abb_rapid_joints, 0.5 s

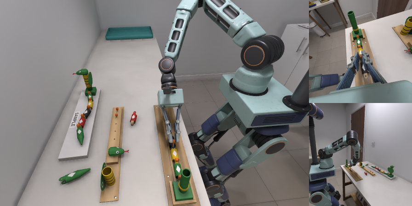R joints 61 60 57 132 -1 22 75, 370 151 85, 0 75 -66, 100 0 1, 12. Torso joints 347. Base. Camera 478 553 589, -7 -77 -63, -100 10 -1
MoveAbsJ [60.8,59.7,57.4,132.0,-0.9,21.7,75.1], vmax, fine, tool0;
g_MoveTo 11.8;
Set_torso [347.1];
Set_base [0.0,0.0,0.0];

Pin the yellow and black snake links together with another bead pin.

MoveAbsJ [60.2,60.8,56.1,131.7,-1.4,21.0,74.5], vmax, fine, tool0;
g_MoveTo 9.1;
Set_base [0.1,0.2,0.0];
